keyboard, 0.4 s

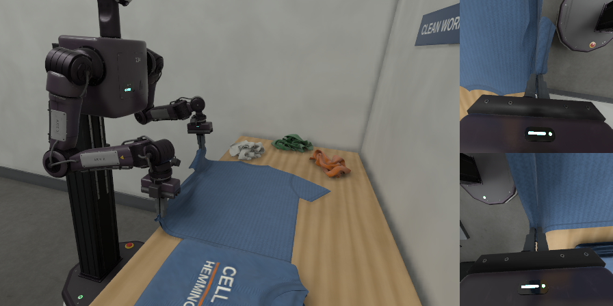R -186 511 767, 0 100 0, 96 0 -28, 3. L -104 462 1265, 13 99 -4, -95 14 27, 4. Base. Camera 1372, 2 36 93, 100 -7 0

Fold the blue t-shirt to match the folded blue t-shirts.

R> d18 r8 s5 x3 L> d40 r30 s12 k1 l4 x4
